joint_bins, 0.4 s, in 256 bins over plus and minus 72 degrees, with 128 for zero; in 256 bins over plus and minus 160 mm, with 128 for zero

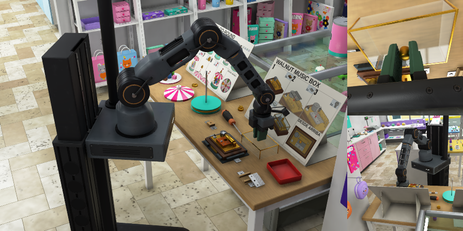R joints -16 50 95 0 35 -16, 527 134 62, 0 0 -100, 52 -85 0, 15. Torso joints 586. Base. Camera 400 -1330 1027, -13 85 -51, 99 13 -3

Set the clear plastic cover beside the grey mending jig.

128 128 128 128 128 128 95 128 128 128 128
